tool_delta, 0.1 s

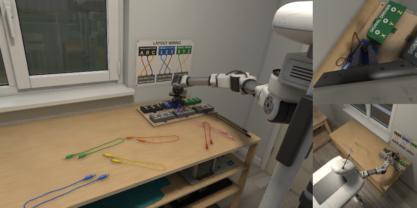R 191 553 1322, 16 76 63, 97 1 -26, 19. Base. Camera 616, 3 41 91, 100 -7 0

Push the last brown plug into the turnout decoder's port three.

R503500501499500499481 B500500500
